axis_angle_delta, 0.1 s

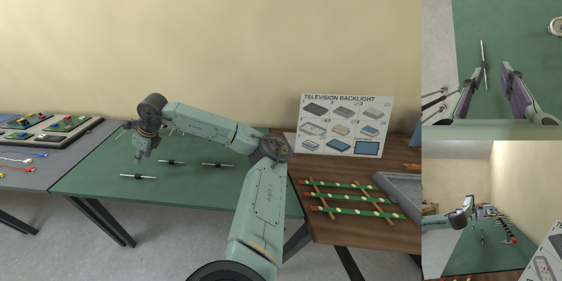R 568 385 115, 0 46 -89, 100 2 0, 38. Base. Camera 240 21 505, 77 19 -61, 24 -97 0

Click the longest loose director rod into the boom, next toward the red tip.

position: -1.9 1.4 -2.5; rotation: -0.01 0.05 1.00 6.1
base: 0.0 0.0 0.0
